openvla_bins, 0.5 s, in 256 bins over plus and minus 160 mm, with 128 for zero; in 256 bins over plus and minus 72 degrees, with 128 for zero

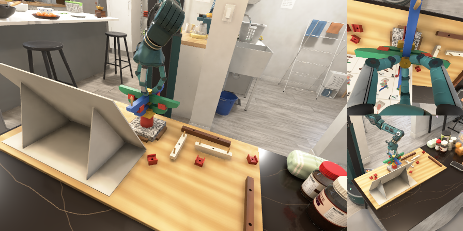R -90 -92 603, -12 84 54, 73 44 -53, 24, tips 0 -21 151, 18 10 151, -18 10 152. Base. Camera 444, 12 -84 -54

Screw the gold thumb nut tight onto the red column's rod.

129 128 127 128 128 128 45 128 127 128 130 129 128 127 129 128 128 128 128
